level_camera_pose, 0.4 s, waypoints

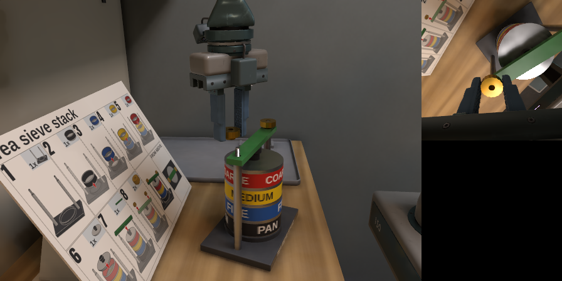R 25 170 514, 0 100 0, 84 0 54, 29. Base. Camera 397, -1 34 94, 100 3 0
R506543379500600500584500554029 B500500500

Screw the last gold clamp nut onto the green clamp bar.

R509544375500600500584500554019
